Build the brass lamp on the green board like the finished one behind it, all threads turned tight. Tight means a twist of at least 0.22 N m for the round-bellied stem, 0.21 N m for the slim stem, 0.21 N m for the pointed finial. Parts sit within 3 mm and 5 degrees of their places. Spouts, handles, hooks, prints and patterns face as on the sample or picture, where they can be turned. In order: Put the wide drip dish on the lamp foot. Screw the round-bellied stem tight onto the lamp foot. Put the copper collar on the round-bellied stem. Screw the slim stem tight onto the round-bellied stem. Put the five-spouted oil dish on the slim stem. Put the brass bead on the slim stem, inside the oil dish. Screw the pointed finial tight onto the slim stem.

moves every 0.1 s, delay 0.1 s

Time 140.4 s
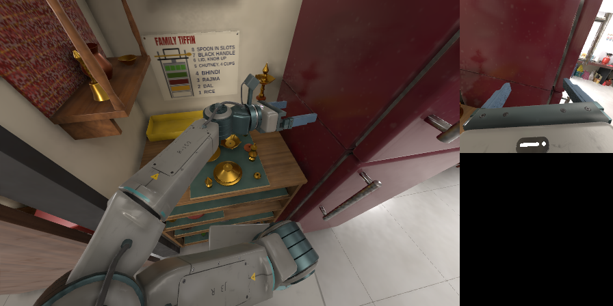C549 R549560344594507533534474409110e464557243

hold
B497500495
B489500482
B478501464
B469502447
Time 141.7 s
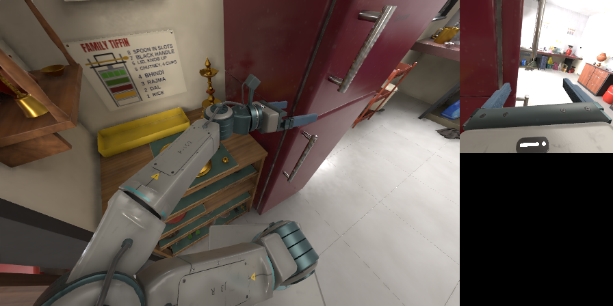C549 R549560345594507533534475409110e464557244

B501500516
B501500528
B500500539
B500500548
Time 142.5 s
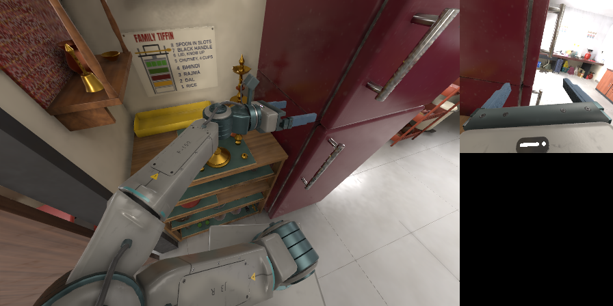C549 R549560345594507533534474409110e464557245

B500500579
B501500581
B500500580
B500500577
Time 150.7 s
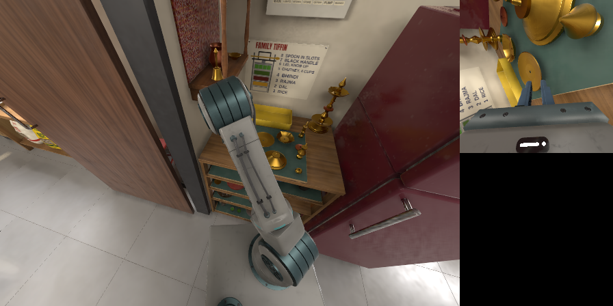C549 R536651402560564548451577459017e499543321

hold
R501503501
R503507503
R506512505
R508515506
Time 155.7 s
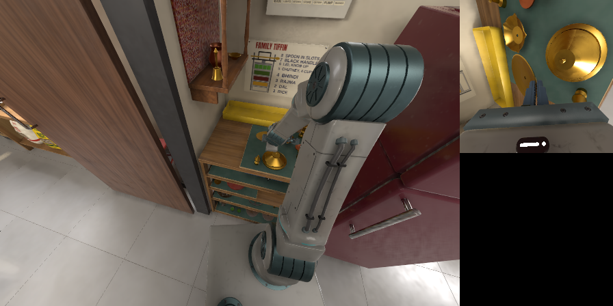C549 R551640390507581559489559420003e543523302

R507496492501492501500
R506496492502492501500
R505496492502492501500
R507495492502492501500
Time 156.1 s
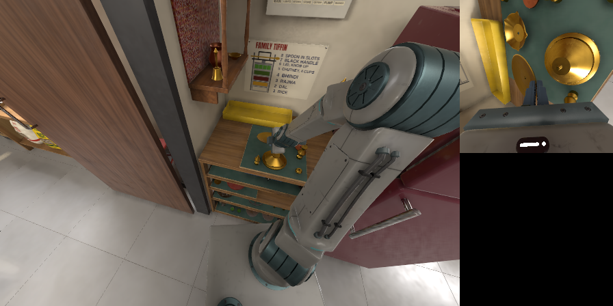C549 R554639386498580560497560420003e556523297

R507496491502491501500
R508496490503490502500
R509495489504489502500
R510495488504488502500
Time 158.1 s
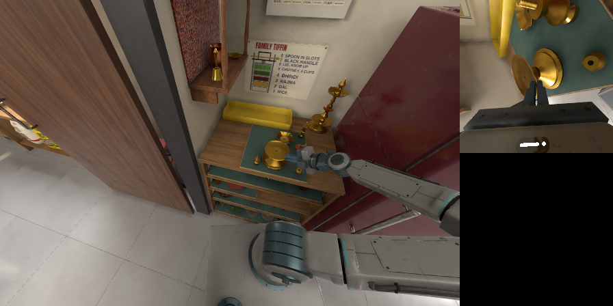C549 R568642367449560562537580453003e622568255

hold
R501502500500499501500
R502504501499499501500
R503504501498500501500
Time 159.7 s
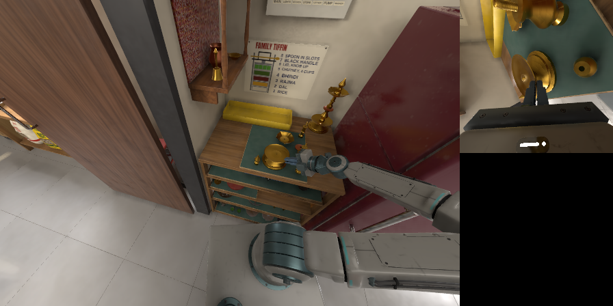C549 R569648368448561560537579451003e624572258

hold
R499499500500500500517
hold
R500500500
hold
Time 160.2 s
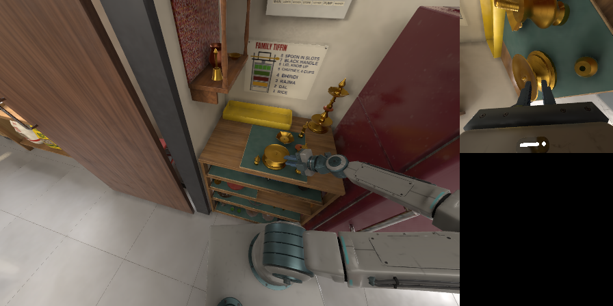C549 R569648368448561559537579451020e624571258

R500500499
R501498497
R504495495
R508491493499500499500
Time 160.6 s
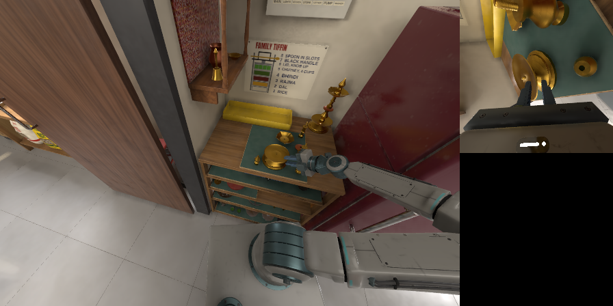C549 R569648367448561560537579451020e624571257

R511488491497499497500
R514484492495498493500
R516482495494497490503
R517482500492496488500
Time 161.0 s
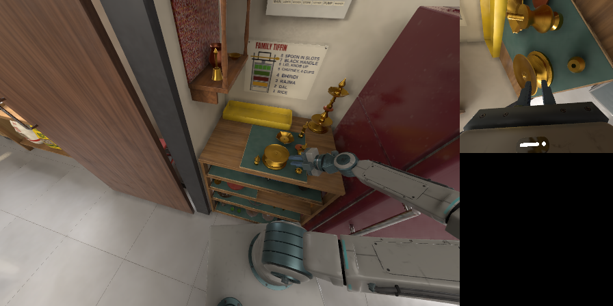C549 R574643364450566557542575449020e620566253

R516483505491495487506
R515483510490494486500
R515484513489494486507
R515485515489495487500
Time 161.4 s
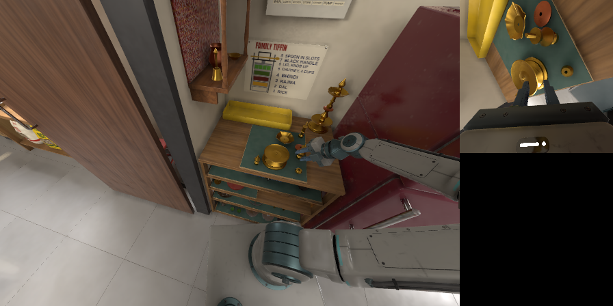C549 R581635365461581544559559444029e611552259

R514486517490495487507
R514486518490494487500
R514488518489494487505
R514491519488494487500
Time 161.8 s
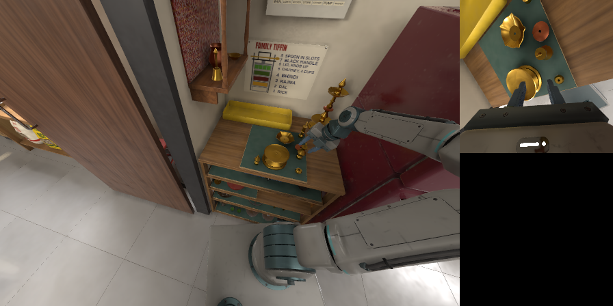C549 R588629372475593527573537442043e604543274

R513494519488494488500
R512499518489494489500
R510505515490495490500
R507510511493496492500
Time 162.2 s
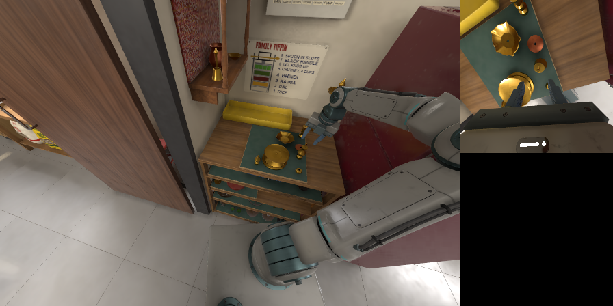C549 R593627380491599509583513445048e599542291

R505513507495497494500
R503511502497498497500
R501507501
R500503500
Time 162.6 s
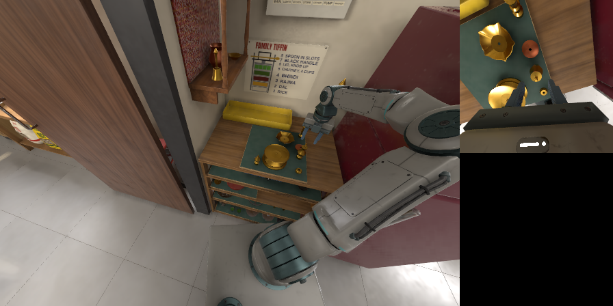C549 R595631384499600500586501449048e598545299

R500501500
hold
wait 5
R499501500
hold
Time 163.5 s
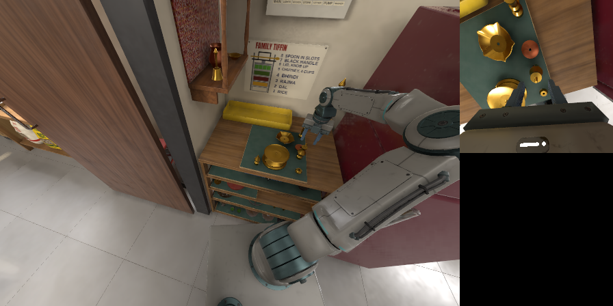C549 R596632384499600500586501449048e598545300

R500500500
hold
R500502500
R500508500
R500515500
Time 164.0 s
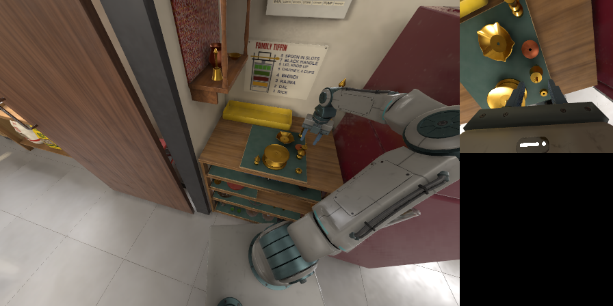C549 R595633384499600500586501449048e598545300

R499522500
R499524500
R500522500
R500516500
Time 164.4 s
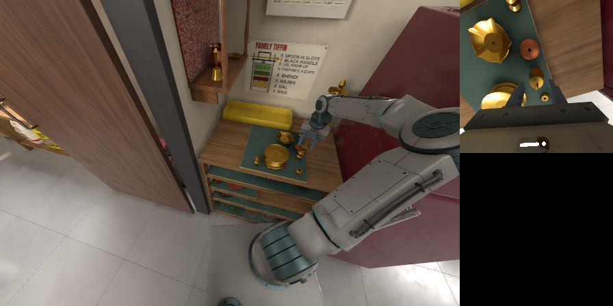C549 R595641384499600500586501449048e600548302

R500510499
R500504500
R500501500
hold
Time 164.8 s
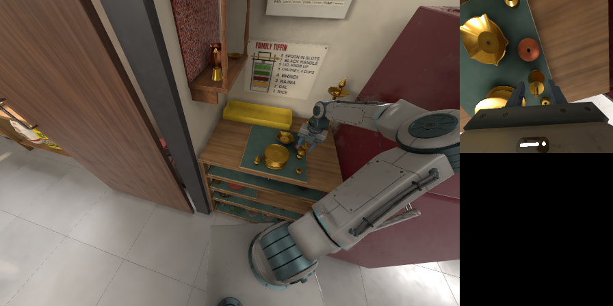C549 R595646384499600500586501449048e601550304

R500500500500500500460
R500500500500500500460
R500500500500500500460
R500500500500500500490
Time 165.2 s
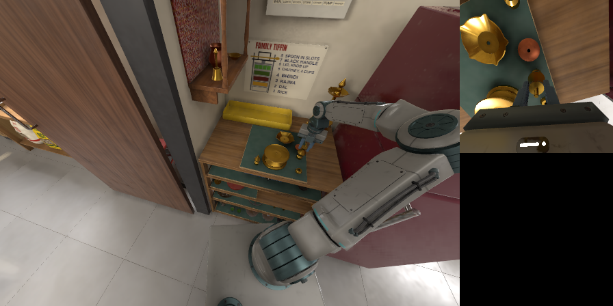C549 R595646384499600500586501449029e601550304

R500500500500500500490
R500500500500500500490
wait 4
R500496500500499500500
R499491500499496500500
R497481499500493500500
R494472498500491500500
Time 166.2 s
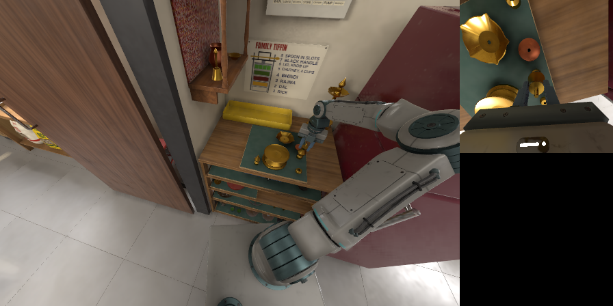C549 R595645384499600499587501451029e601550303

R488463496500489499500
R481460496500488499500
R473463493500487500500
R466469491500487501500
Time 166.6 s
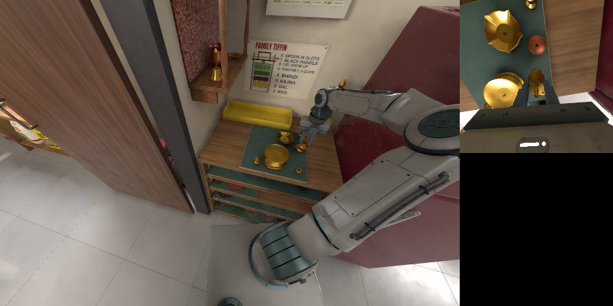C549 R590631382500600500594500466029e597544299

R460479490500487500500e488488491
R457489489500487500500e489491495
R458499489500488500500
R462506490500489500500
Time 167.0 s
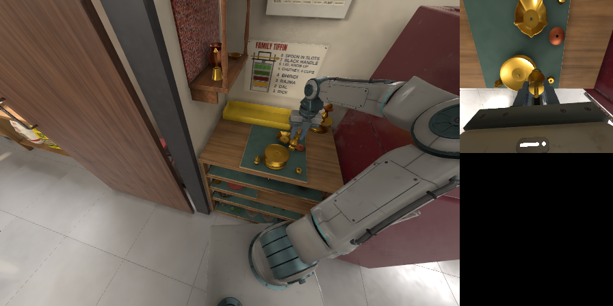C549 R574621378500600500599500485029e591538295

R471511493500491500500
R480512495500494501500
R490509497
R496505499500499500500
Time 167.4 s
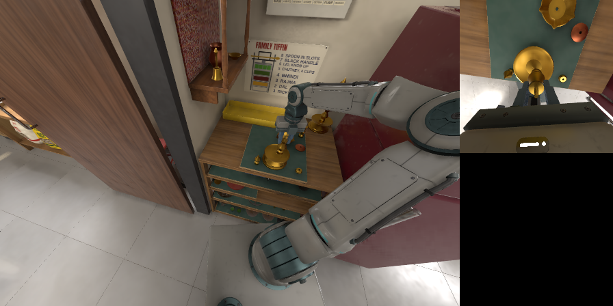C549 R561626375499600500600501498029e589536296

R499502499
hold
hold
R500499500
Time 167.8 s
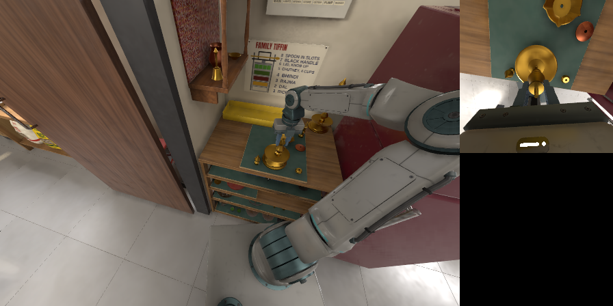C549 R560627374499600500600501499029e589537297

R500499501
R500499503
R500499505
R500500507
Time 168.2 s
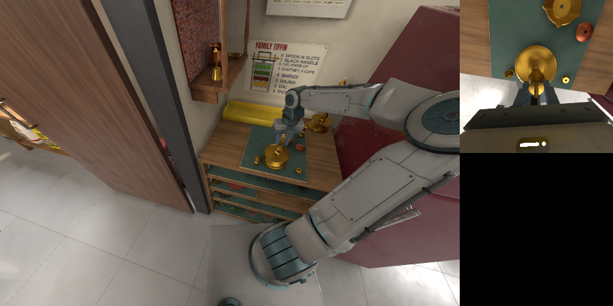C549 R560627375499600500600501499029e589537297

R500500508
R500500506
R500501504
R500502501
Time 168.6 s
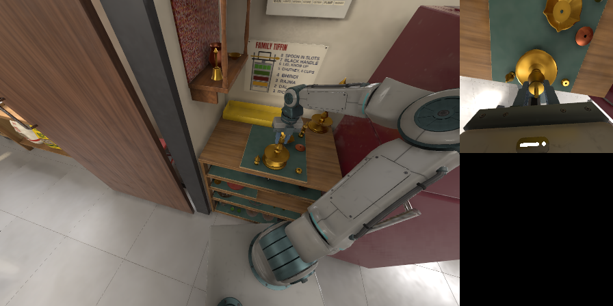C549 R560628378499600500600501499029e589538300

R499502500
R499502500
R500503500
R500504500
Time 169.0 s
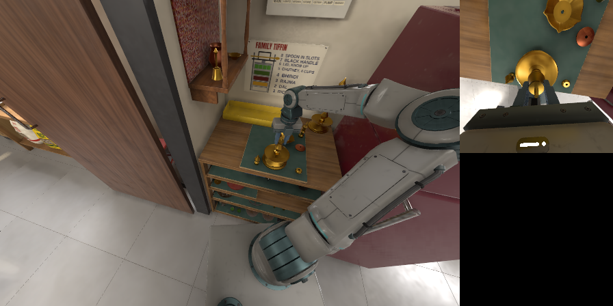C549 R560630378499600500600501499029e589539301

R500504499
hold
R499500501
hold
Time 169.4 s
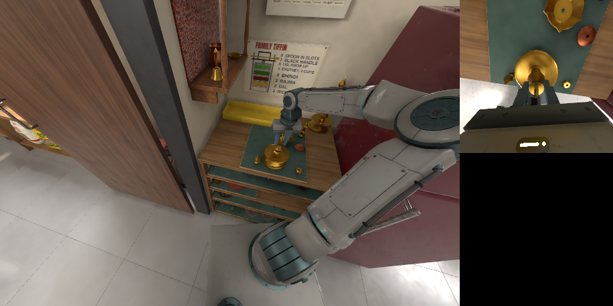C549 R560631378499600500600501499029e590539302

hold
R499500501500522500500
R499500501500545500500
R499500501500554500500
R500500501500555500500
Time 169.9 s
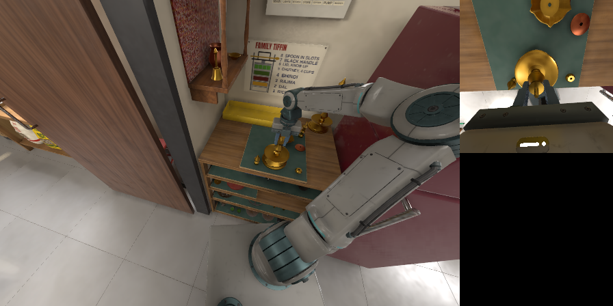C549 R560631378499600500595500468029e586537302

R500500501500555500500
R500500501500555500500
R500500501501555500500e481491501
R500500501501555500500
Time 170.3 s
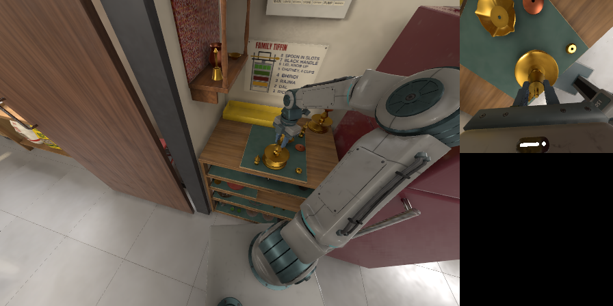C549 R560631378499600499542500409029e575531302

R500500501500555500500
R500500501500555499500
R500500500500555499500
R500500500500555500500
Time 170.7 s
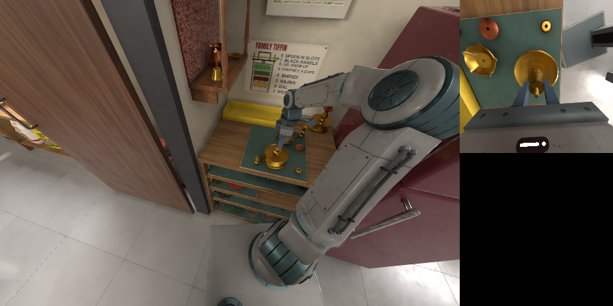C549 R560631378499600499463499407029e568528302

R500500500501554500500
R500500500500554500500
R500500500500554500500
R500500500500554499500e491499501
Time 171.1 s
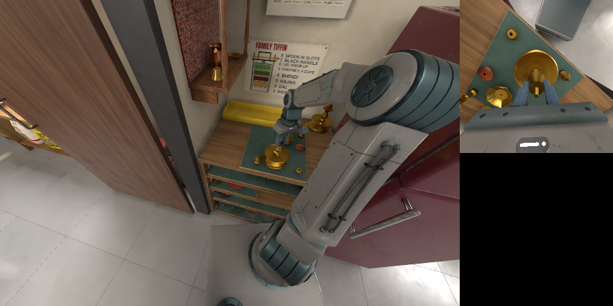C549 R560631378499600499407499463029e561526303

R500500500500555499500
R500500500500555500500
R500500500500554499500
R500500500500554499500
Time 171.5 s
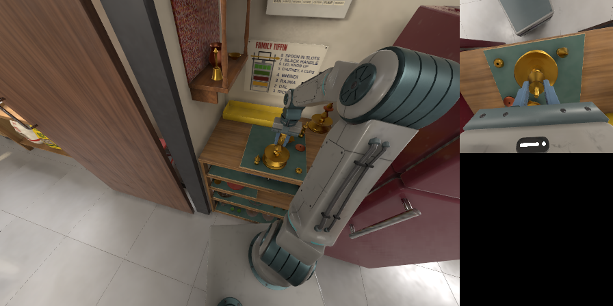C549 R560631378499600500409499542029e557525303

R500500500500554500500
R500500500500554500500
R500500500500554500500
R500500500500554500500
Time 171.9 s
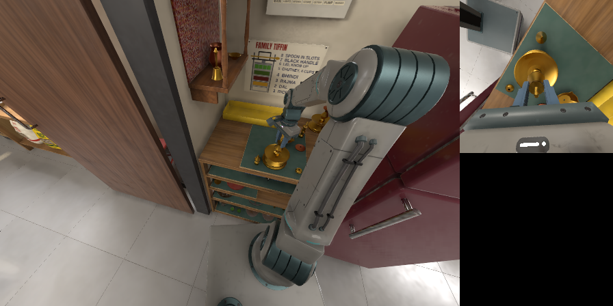C549 R560631378499600500468500595029e552525304

R500500500500554500500
R500500500500554500500
R500500500500555500500
R500500500500555500500e496500502
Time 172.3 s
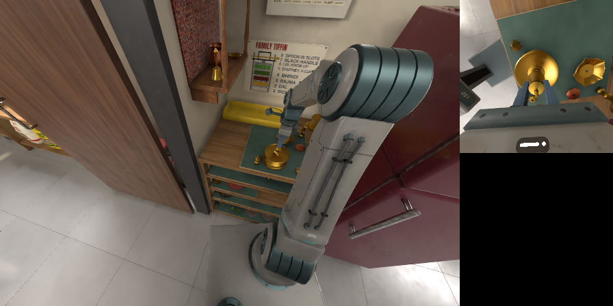C549 R560631378500600500546500589029e548524304

R500500500500554500500
R500500500500550500500
R500500500500532500500
hold
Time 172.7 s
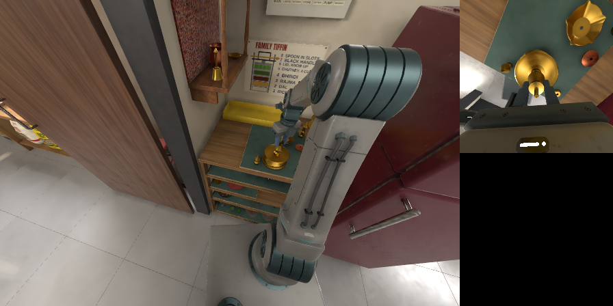C549 R560631378500600500595500530029e546524305

R499500500
R499500500500500500500
hold
R499501500500500500515
hold
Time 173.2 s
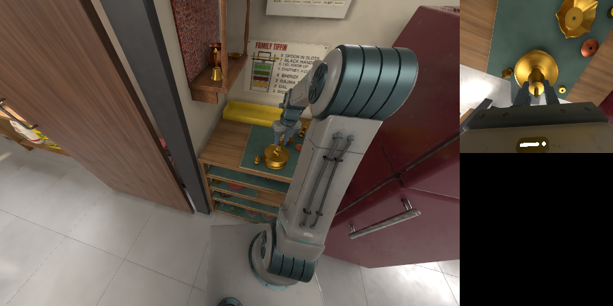C549 R560631378500600500598500520029e545524305

hold
hold
R500500500500496500500
R501500500500477500500
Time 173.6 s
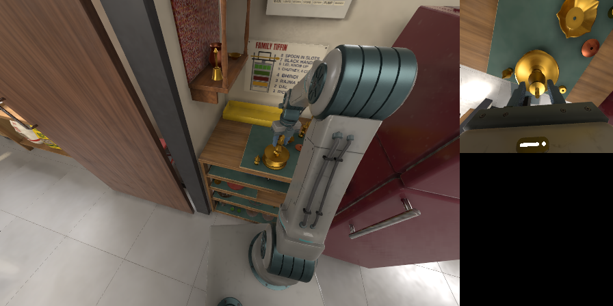C549 R560632378500600500598500520044e545524305

R501500500500456500500
R500500500500446500500
R500500499500444500500
R500500499500444500500
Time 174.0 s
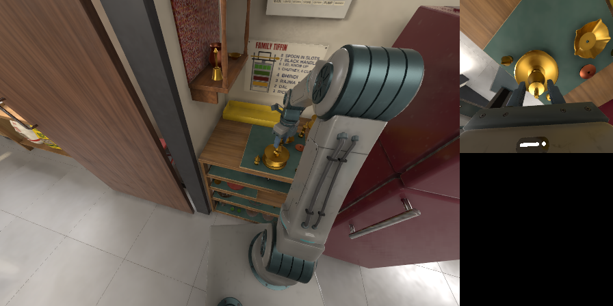C549 R560632378500600500574500567044e547524305

R501500500500444500500e511501498
R500500500500444500500
R501500500500444500500
R500500500499444500500
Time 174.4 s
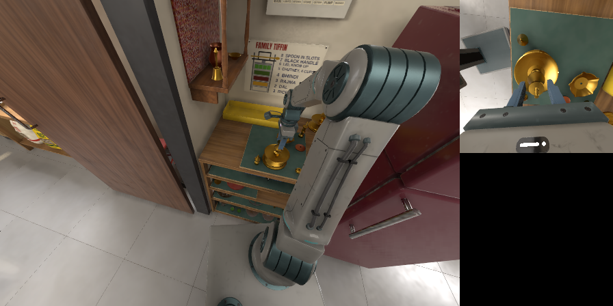C549 R560632378500600500499500600044e551525304

R500500500499444500500
R500500500500444500500
R501500499500444500500e513501497
R500500499500444500500
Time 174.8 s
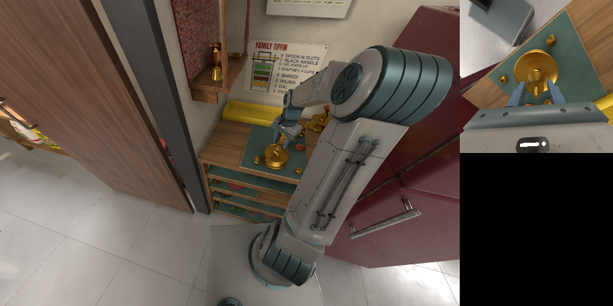C549 R560632378500600500425500566044e554525304

R501500500500444500500
R500500501500444500500
R500500501500444500500
R500500500500444500500
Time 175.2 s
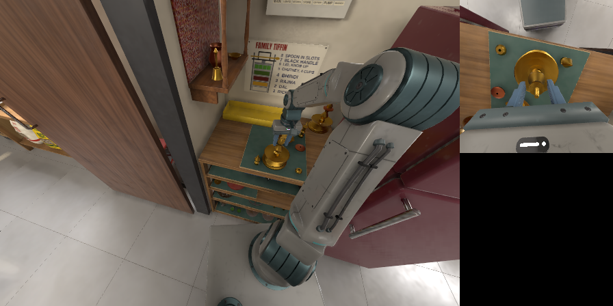C549 R560632378500600500401500489044e560526303

R500500500500444500500e516504498
R500500500500444500500
R501500500500444500500
R500500500500444499500
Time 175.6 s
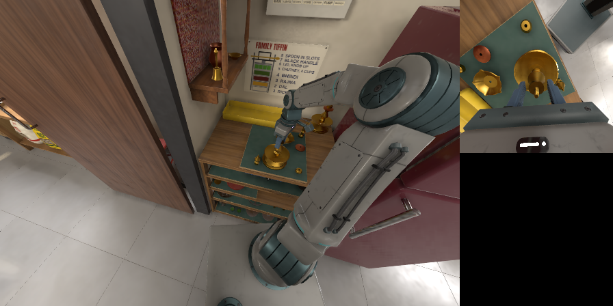C549 R560632378499600500442499419044e566527302

R499500500500444500500e519507499
R500500500500444500500
R501500500500444500500
R499500500500444500500
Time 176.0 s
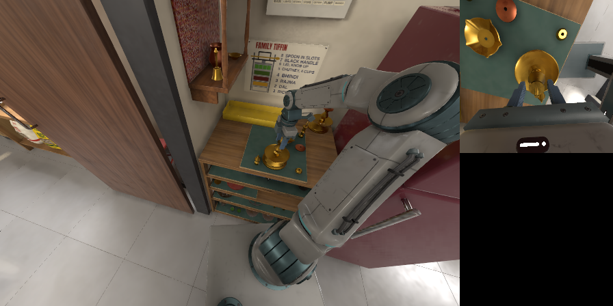C549 R560632378499600500522500402044e573530302

R499500501500444500500e525513500
R500500500500445500500
R501500500500448500500
R500500500500467500500
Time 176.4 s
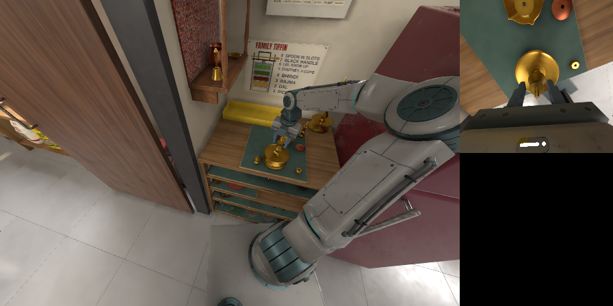C549 R560632378499600500587501451044e583535301

hold
R499500500500499500500
R499500500500500500460
R500500500500500500460
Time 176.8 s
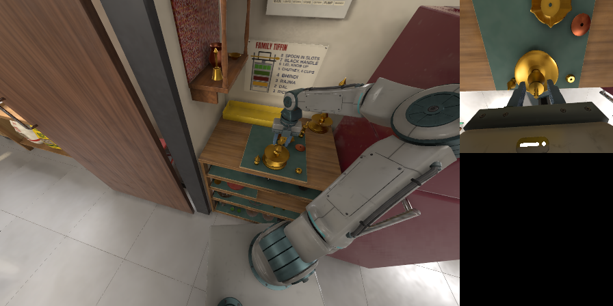C549 R560632378499600500598501478044e587537302

R500500500500500500464
R500500500
R500500500500504500500
R500500500500524500500
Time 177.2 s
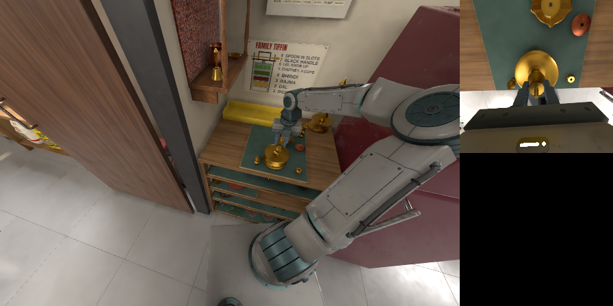C549 R560632378499600500598501479029e587537302

R500500500500545500500
R500500500500554500500
R500500500500555500500
R500500500500556500500e480490501
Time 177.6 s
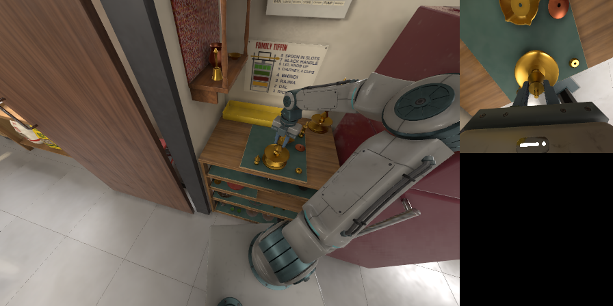C549 R560632378499600500572500431029e580533302

R499500500500556500500
R499500500500556500500
R499500500500556500500
R499500500500556500500
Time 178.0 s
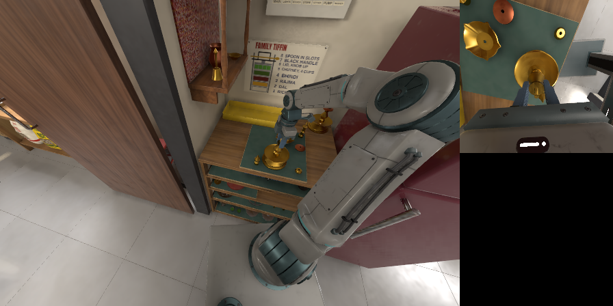C549 R560632378499600500497500400029e571529302

R499500500500556499500
R499500500500556499500
R499500501500556500500e489498501
R499500501500556500500
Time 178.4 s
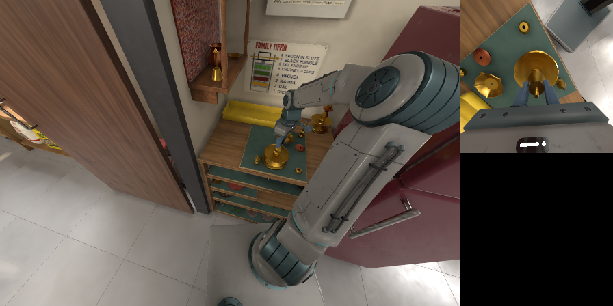C549 R560632378500600499423499436029e563527303

R499500501500555500500
R499500501500556500500
R500500501500556500500
R500500501500556500500
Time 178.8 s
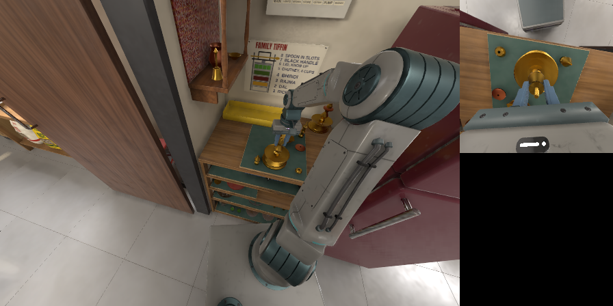C549 R560632378499600499401499514029e558526303

R500500501500556500500
R500500501500556499500
R500500501500556499500
R501500500500556500500e494499501
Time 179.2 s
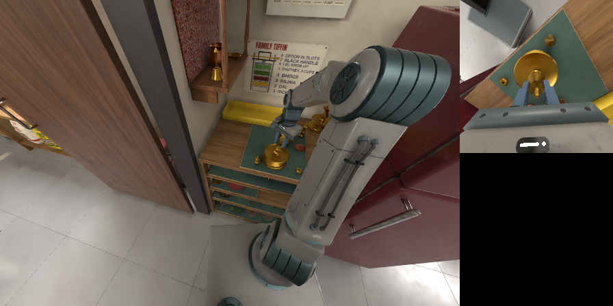C549 R560632378499600500444500583029e553525304

R501500500500556500500
R501500500500556500500
R500500500500556500500
R500500500500556500500
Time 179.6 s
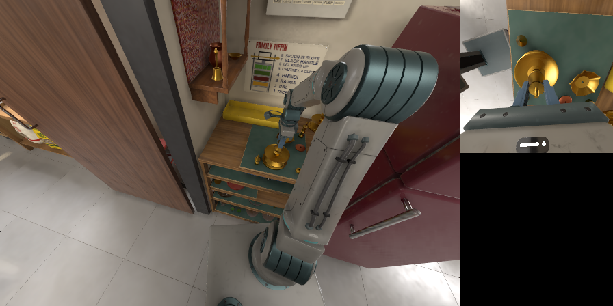C549 R560632378499600500524500597029e550525305

R500500500500556500500
R500500500500556500500
R500500500500552500500
R500500500500533500500
